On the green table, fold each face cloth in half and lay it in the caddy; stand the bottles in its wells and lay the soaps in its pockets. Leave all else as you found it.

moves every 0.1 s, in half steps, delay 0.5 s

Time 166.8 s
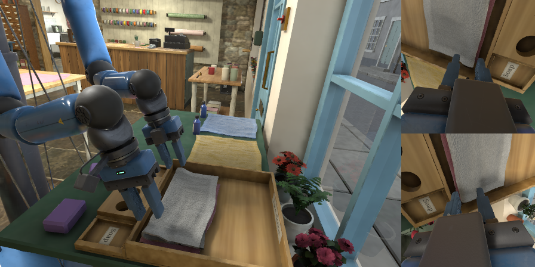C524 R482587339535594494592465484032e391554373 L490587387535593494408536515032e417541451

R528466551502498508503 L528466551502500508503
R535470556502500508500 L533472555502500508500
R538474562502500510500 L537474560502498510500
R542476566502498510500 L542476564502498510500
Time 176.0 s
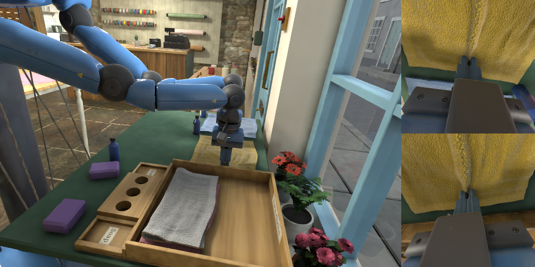C524 R526602412500600500599500488005e448536398 L532602460501600500401501513005e454551476

R504456498497500484500 L504458500498500486500
R504456498499502483500 L507456501497500484500
R504456498499502483500 L506456499499500483500
R505454496496500482500 L506454499498500481500
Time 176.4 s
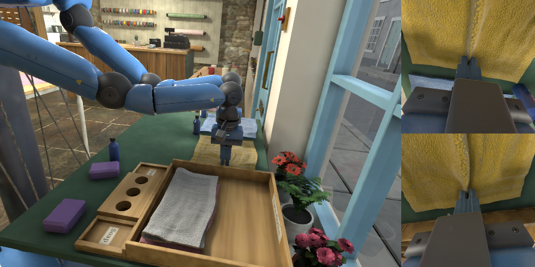C524 R527599412505600500599495488005e444544398 L533599460506600499401506513005e452555477

R506452495495500480500 L505450497497500479500
R506448495497500479500 L505448497497500479500
R506446495497500479500 L506446495497500479500
R507446492497500479500 L507446492497500479500
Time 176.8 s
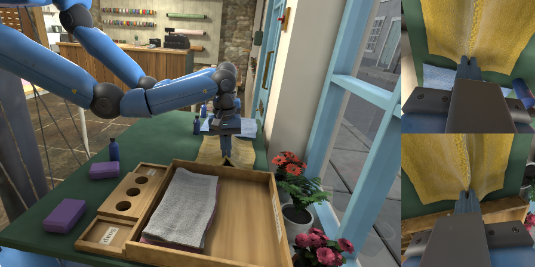C524 R527591411516599498598484487005e441549398 L534591460516599497402516513005e450557477

R508448489497500479500 L509448491499500479500
R508450489496500478500 L508450489499500479500
R507456488496502478500 L509456487496500478500
R507464486497502479500 L509462487497500479500
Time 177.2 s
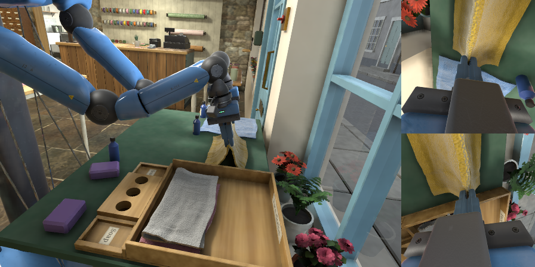C524 R529579410532595496594468488005e437554398 L535579460532595495406533513005e447560477

R508470480497500484500 L508470480497500484500
R509476472498500487500 L507476472498500487500
R508480461499500489500 L508480461499502489500
R507480450498502490500 L510480451498502490500
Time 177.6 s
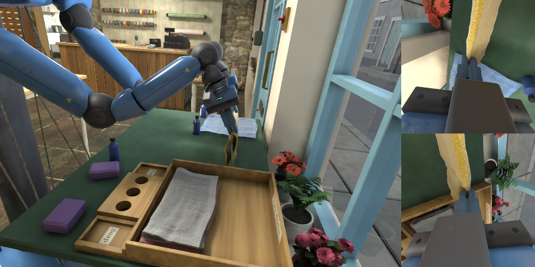C524 R530569409545589494588454489005e435556398 L537569458545589494412546512005e446561476

R508482441498502490500 L510480442498500490500
R509484436498500490500 L509482436500500491500
R509486434498500492500 L509486434500500491500
R509488434498502492500 L509490434498500490500
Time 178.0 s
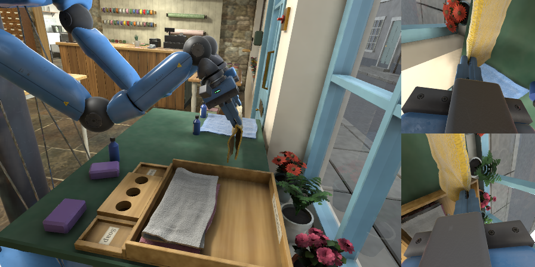C524 R532562404556583493582444489005e434558397 L539562453556582492418557511005e444562474

R509492436498502492500 L508492437498502490500
R508496438498500492500 L507496439499502494500
R505498440499500494500 L507498439500500496500
R505500440500500496500 L507498439498500496500
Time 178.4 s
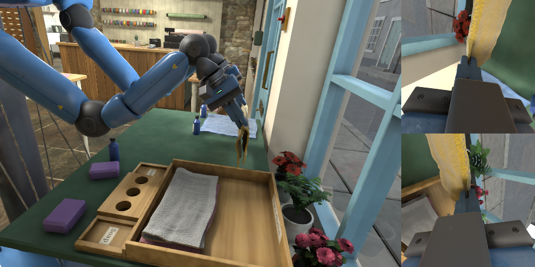C524 R534558392562578491577438490005e434559391 L541558441562578491423562511005e445560468

R506500437500502496500 L507498439498500496500
R504500438 L505500440500500496500
R504500438498500496500 L505500440500500496500
R506500437498500496500 L504502438498502496500
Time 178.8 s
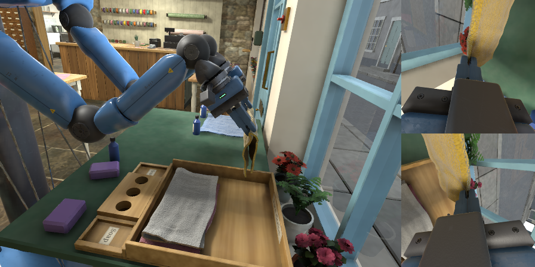C524 R537556378566574490574433490005e433560384 L544556427566575490426567511005e444557461

R505502436498502496500 L505502436498502496500
R505504436 L505504436500500496500
R504506434500500496500 L505504436500500496500
R504506434500500496500 L505506436
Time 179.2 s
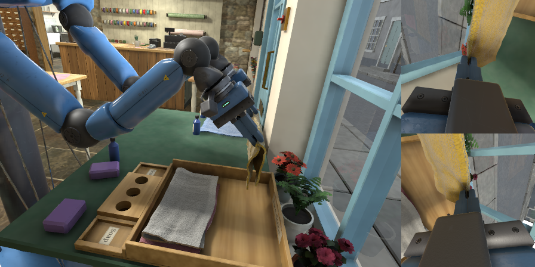C524 R538557363568573490572431489005e433560376 L545557412568573490428569511005e445551453

R502508435498500496500 L502508435498502496500
R503508437498502496500 L503510437
R503510445 L504510447498500496500
R502508457499500498500 L502508457
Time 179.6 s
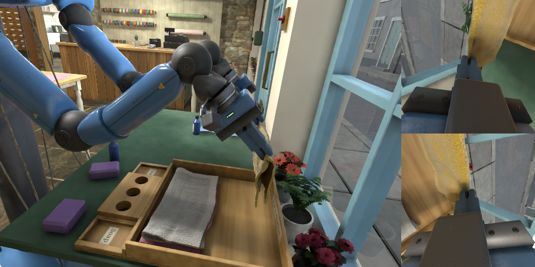C524 R540558349570571489570430489005e433558369 L547558398570571489430571511005e445545446

R502504471 L500506471
R500502482499500498500 L500502482
hold
hold
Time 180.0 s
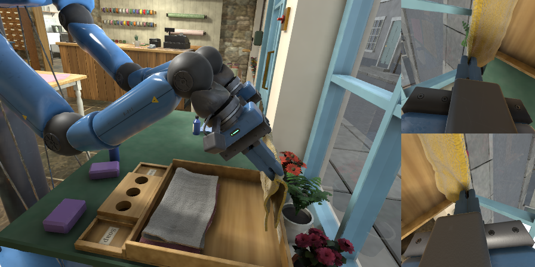C524 R541559336571569489568428489005e432557364 L548559385571569488432572511005e446538440

hold
hold
L500498500501500497500
hold
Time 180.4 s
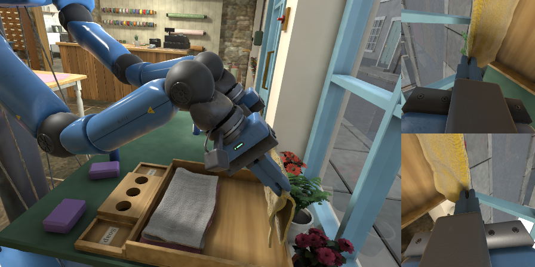C524 R541561329572568489568427490005e432556360 L549561378572569488432573511005e446532436

hold
hold
hold
hold
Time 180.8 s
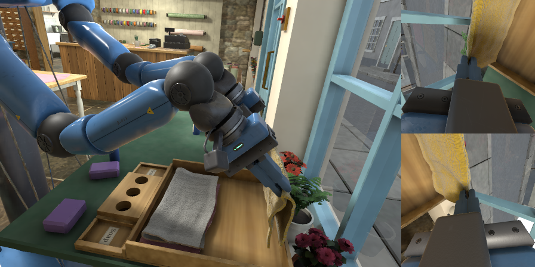C524 R541561329572568489568427490005e432556360 L549561378572569488432573511005e446532436

hold
hold
hold
hold
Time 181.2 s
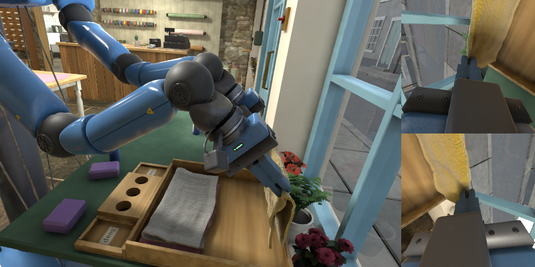C524 R541561329572568489568427490005e432556360 L549561377572568488433573511005e446532436

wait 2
R500502500 L500502500
R500506500 L500506500
R500512500 L501512502
R500518500501500497500 L501518502
R502522499 L503522501501500497500
R504524498498502496500 L506524499500500496500
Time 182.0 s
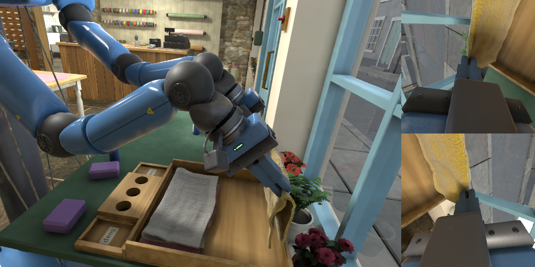C524 R541561329572568489568427490005e432556360 L549561378572568488433573511005e446532436

R505524497 L508524498
R508524498 L511522499499500498500
R512520497501500497500 L514520498500500496500
R513518498500500496500 L514520498
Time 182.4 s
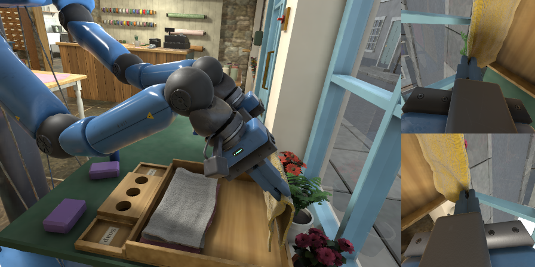C524 R541564329572568489567427489005e431558361 L549564378572568488433573511005e446532436

R506518499500500500500 L504518500501500502500
R496520500500500504500 L495518503501500506500
R484518503502500508500 L482520504500500509500
R473518504502500510500 L474520506502500510500
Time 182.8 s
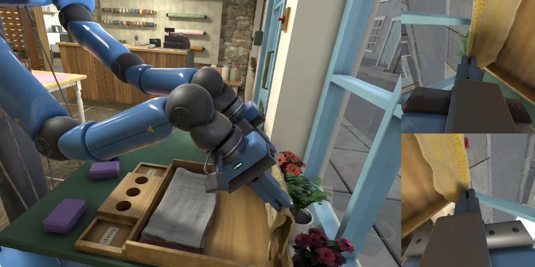C524 R543570328573567488566426489005e430559361 L551570377574566488435575511005e447529436

R467518505501500511500 L468520506502500510500
R465522506501500511500 L467520505502500510500
R469522506502500513500 L468524506502500513500
R471522505502500514500 L472524507502500514500
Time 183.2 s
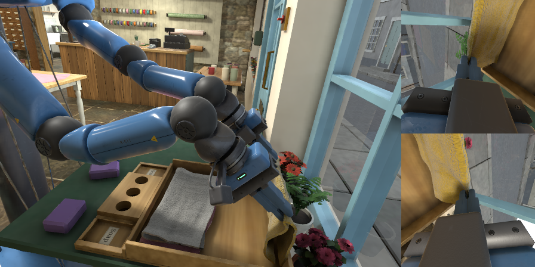C524 R544574328573567488566426489005e430559361 L552574377573567488434574511005e448525435

R471526505503500516500 L472524507502500514500
R471528505502500514500 L472526507503500516500
R471526505502500514500 L472528507503500516500
R471526505502500514500 L472526507502500514500
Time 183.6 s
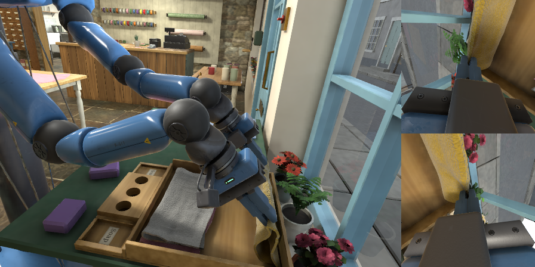C524 R538578329568573489572432488005e427562362 L546578378568573489429569512005e445534437

R471524505502500514500 L469526506504500514500
R471524505502500514500 L472522507504498514500
R471522505502502514500 L474522506502498514500
R473520504502502514500 L474522506502500514500
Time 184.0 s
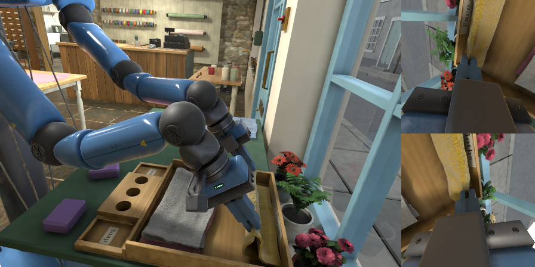C524 R531584330559580491579440487005e426563362 L539584379559580490421560513005e444537437

R474518506502500514500 L472520507502500513500
R476518505502500513500 L474518506502500513500
R478514504502500510500 L478514506502500510500
R482510504502500508500 L484510503502500508500
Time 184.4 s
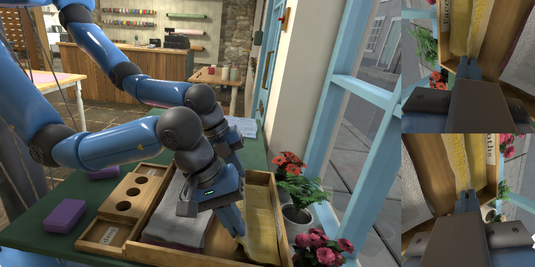C524 R525590331551586492585449486005e424565363 L533589380551586492415551514004e443539437

R487506502501500506500 L487508502501500506500
R494504501 L492502502502500504500
L496500502
hold
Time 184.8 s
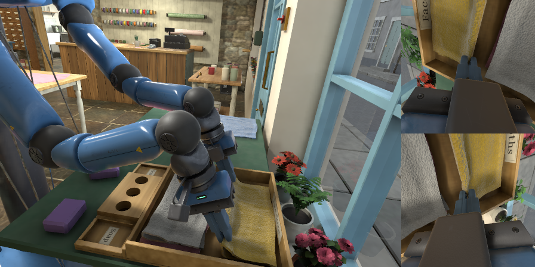C524 R519594332542591493589458485005e424565363 L527594381542590493411543514004e442540438

R498500501501500502500
hold
hold
hold
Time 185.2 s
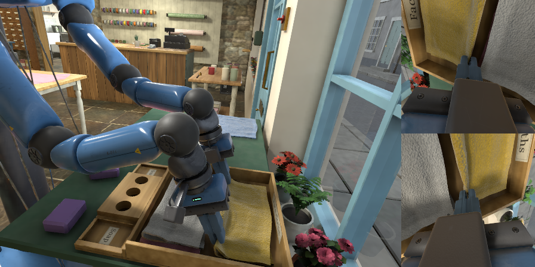C524 R517596333538592494591462485005e423566363 L525596382538592494409538515004e442540438

hold
R499498498
hold
hold
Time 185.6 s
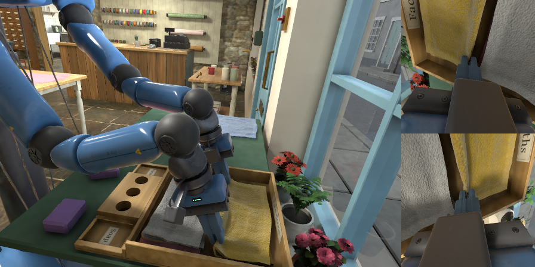C524 R516596333537593494591463485005e423566363 L525596382538592494409538515004e442540438

hold
R500498500500500500524 L501500502500500500523
hold
L498500501
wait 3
R500498500 L502498499
R504496500 L506496499
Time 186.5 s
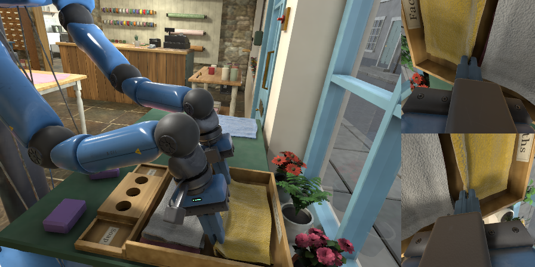C524 R517596333537593495591462485006e423566363 L525596382538592494409539515010e442540438

R508496498 L506496499
R508496498 L506496499
L504498500
hold
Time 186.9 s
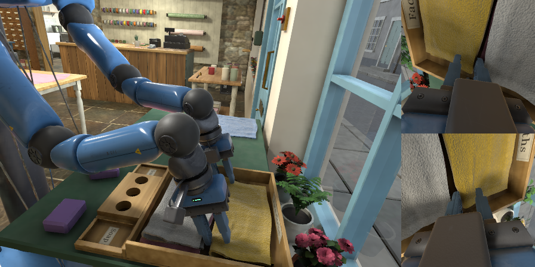C524 R517596333537593495591463485029e424566363 L525596382538592494409538515027e442540438

hold
hold
hold
R500498500 L500496500
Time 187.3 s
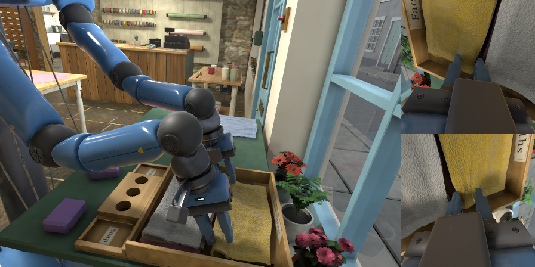C524 R518595332537593495591463485029e425564362 L526596381538592494409538515027e443538437

R500494500 L500494500501500502500
R498488501 L498488501
R496482502 L496482500
R494474501499500503500 L494476501
R496468500 L495468503499500503500
R495462504501500502500 L495462504
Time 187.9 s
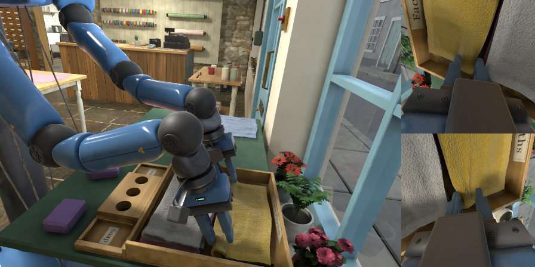C524 R518595332537593495591463485029e425564362 L526595381538592494409538515027e444538437

R495456509502500504503 L497456508502500504504
R497448521501500506500 L494450520503500505500
R497444535501500506506 L497444535501500506507
R500450547501500506500 L498452547501500506500
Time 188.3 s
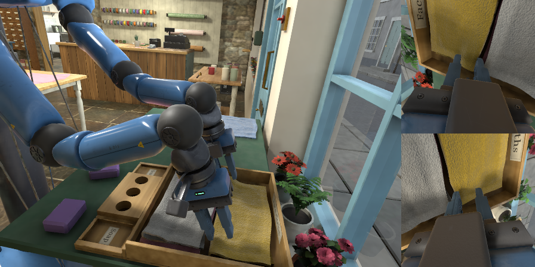C524 R517591332536593494592463485029e425564362 L526592381537593494409538515027e443538437

R502464555501500506500 L501466553
R504480556 L504480556502500504500
R506490555501500502503 L507490557
R507494561 L509494560501500502500
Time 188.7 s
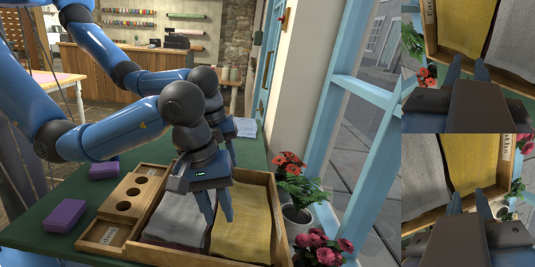C524 R516582335534594495593466485031e428561362 L525582384534594495408535515030e444538438

R508494567501500502500 L508494565501500502504
R509496571 L509494571501500502500
R511494574501502502503 L511496574500500504505
R512496581 L514496580
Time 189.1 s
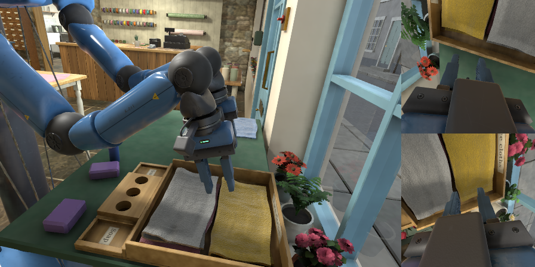C524 R517574347530595495594469484038e433558368 L525574396531595495406531516034e446544445

R513496584501500502500 L515498584501502502500
R515496588502500504500 L517498587
R515496592 L517496592501500502503
R517498596 L519496595
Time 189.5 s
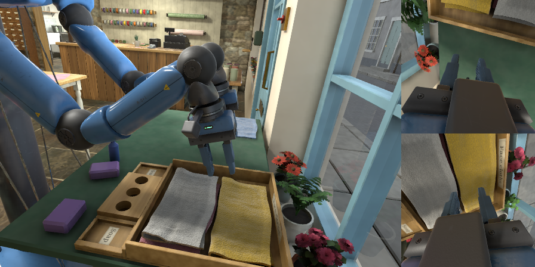C524 R518573360529596495594470484038e434558374 L526573409530595495406530516034e446548451

R517500596499500503503 L520498594501500502500
R516498585 L518500584
R514498571 L515500568501502502500
R510498549 L509498547
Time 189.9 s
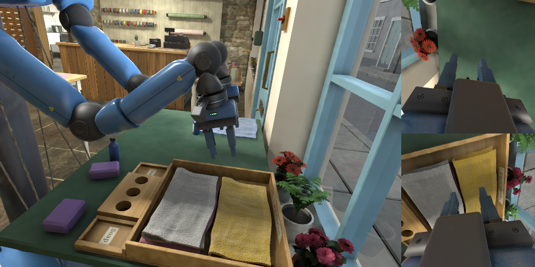C524 R521572379527596496595472483041e436556383 L530572427528596495406529517039e448552460

R505498529 L507498528
L503498512
R501500502
R500500500
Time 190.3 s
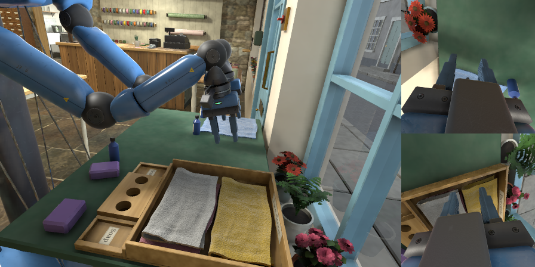C524 R524572399526597495595474483041e439552393 L533572448527596495405527517042e450554470

hold
hold
hold
hold
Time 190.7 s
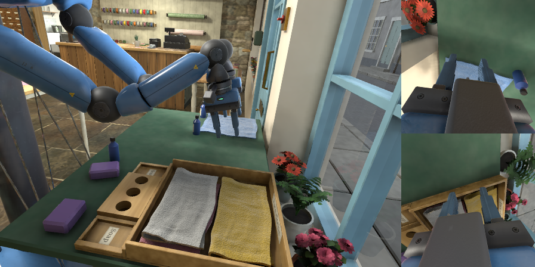C524 R526572406526597495595474483044e440550397 L535572455526596495405527518042e451554474

hold
hold
L497498499
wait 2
L500500500
hold
B500505500
B500516500
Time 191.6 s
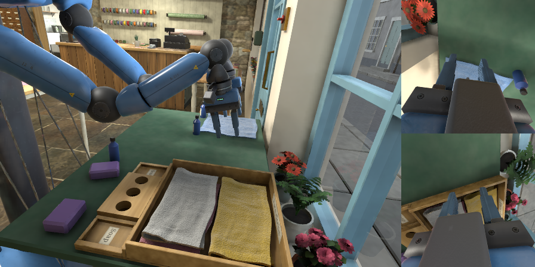C524 R526572406526597495595474483044e440550397 L535572455526596495405527518042e451554474

B500528500
B500539501
B501547501
B501554501
B501558500
B500561500
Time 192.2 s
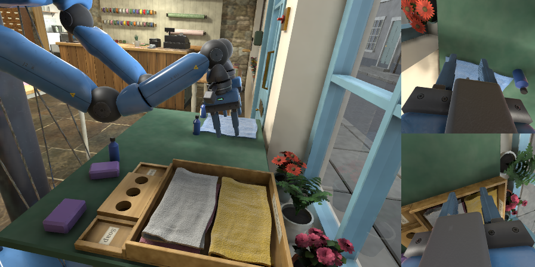C524 R526572409526597496595474483044e441550403 L535571458526596496405527518042e452554480

B500561501
B500559501
B501555501
B501550501
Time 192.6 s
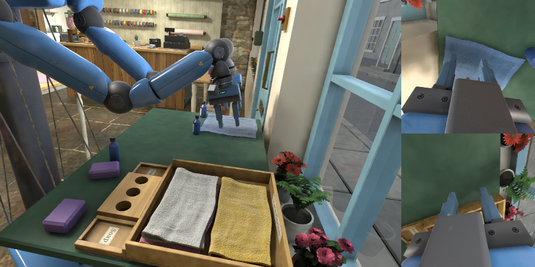C524 R529572429526597496595474483044e443550420 L538572477526596495405527517042e455554496

B500542501
B500533500
B500523500
B500511500
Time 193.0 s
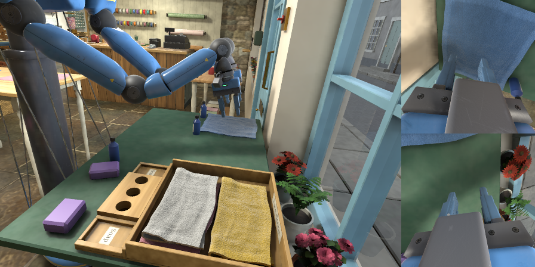C524 R533572456526597495595474484044e447550446 L542572505526596495405527517042e459554523

hold
hold
hold
hold
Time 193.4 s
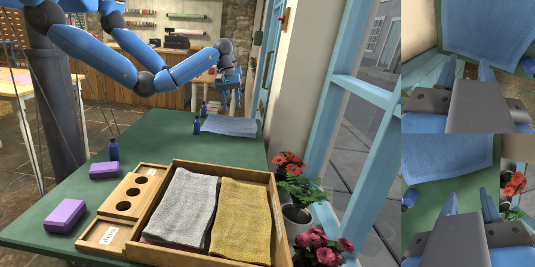C524 R537572476526597495595474484044e450550465 L545572524526596495405527517042e462554542

hold
hold
hold
hold
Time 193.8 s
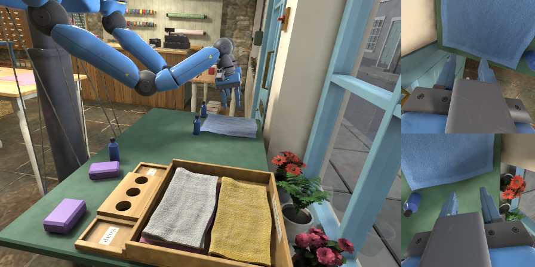C524 R537572478526597496595474484044e451550468 L545572526526596495405527517042e462554545

hold
hold
R499504503501500502500 L499504503501500502500
R500512504500500504500 L500512504500500504500
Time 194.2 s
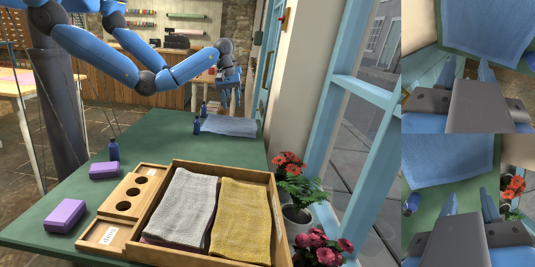C524 R537572478526597495595474484044e451550468 L545572527526596495405527517042e462554545

R499522507502502508500 L501522506502500508500
R498530510503502512500 L500530509503502512500
R499534512502500514500 L501536511503502516500
R499536512503500516500 L502538513503500516500
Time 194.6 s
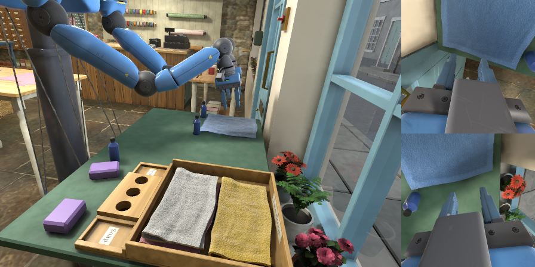C524 R537572478526597496595474484044e451550468 L545572526526596496405527517042e462554545

R499536512503502516500 L500536513502500514500
R499536512502502514500 L499536512502500514500
R497534512504502514500 L499534512502500514500
R497532512503502512500 L501530511502502514500
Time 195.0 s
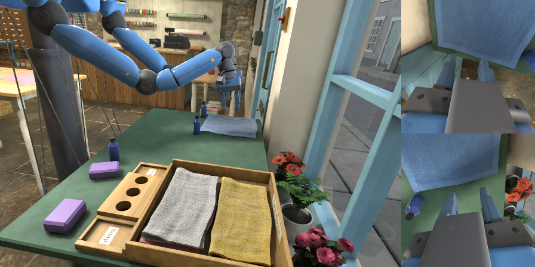C524 R537576480520598497596480483044e452549469 L545576528521598497404521518042e463553546

R499522507502500508500 L499524507502502510500
R500514504501500506500 L500514504503500505500
L499506503
R498500501
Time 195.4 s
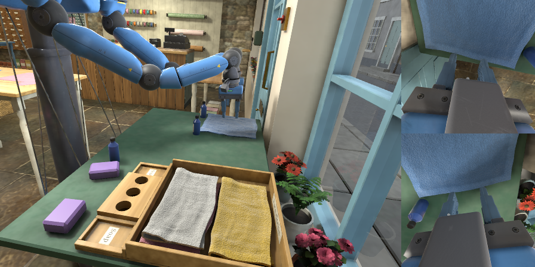C524 R536585482508600498598492482044e455543469 L546585530508600498402509518042e466550547

hold
hold
R500500500
hold
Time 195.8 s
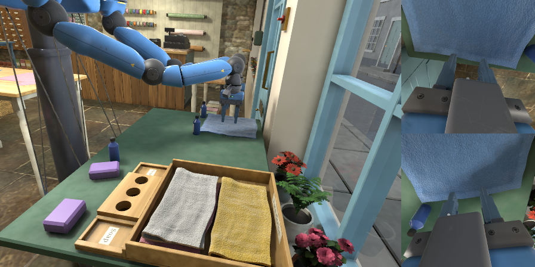C524 R536590484500600500598500481044e457539470 L546590532500600500402500519042e468546547

hold
L501500502
hold
hold
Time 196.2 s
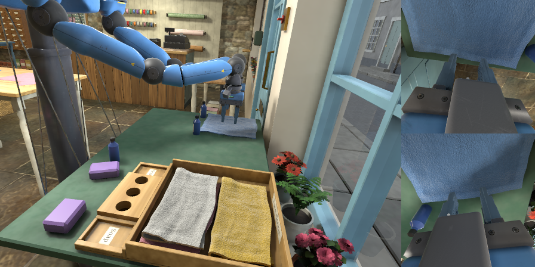C524 R536590484500600500598500481044e458538470 L546590532500600500402500519042e468546547

hold
R499504498 L499504498
R499510498 L497510499
R499520498 L496518497
R499526498 L498526496498500501500
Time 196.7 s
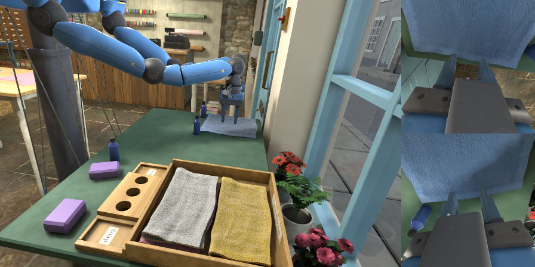C524 R536590484500600500598500481044e458538470 L546591533500600500402500519042e468546547

R498530496 L498530496
R500530496 L498528496
R497530495 L497528495
R498526496 L498526496
R499522498 L498520496
